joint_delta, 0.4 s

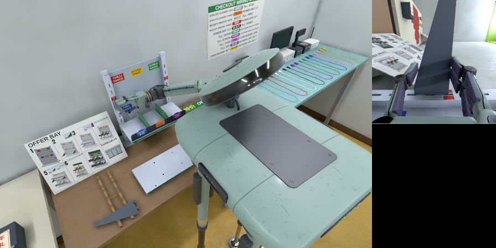R joints 47 110 -103 98 32 51 161, 730 250 310, -9 100 1, 1 -1 100, 62. Torso joints 615. Base. Camera -247 383 983, 66 -35 -66, -51 -86 -5

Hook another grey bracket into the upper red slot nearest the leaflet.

R521509494519509508491511 T501 B500500500
